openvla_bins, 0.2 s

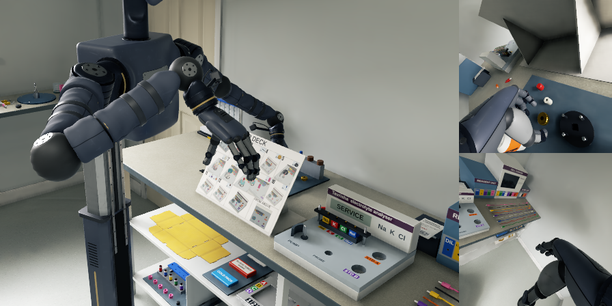R 2 29 1057, -3 92 39, 89 20 -41, 96, tips 15 -12 123, 21 106 124, 4 106 125, -13 107 122, -28 104 102. L 194 76 2031, -3 92 39, -17 -39 90, 33, tips 15 -13 124, 15 -80 125, 6 -43 74, -10 -40 66, -21 -39 60. Base. Camera 894, 3 -92 -39

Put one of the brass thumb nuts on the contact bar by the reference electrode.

128 128 128 128 128 128 255 128 128 128 128 128 128 128 128 128 128 128 128 128 128 128 128 134 132 128 128 128 69 128 126 128 128 130 128 128 128 128 128 128 128 128 128 128 128 128 128
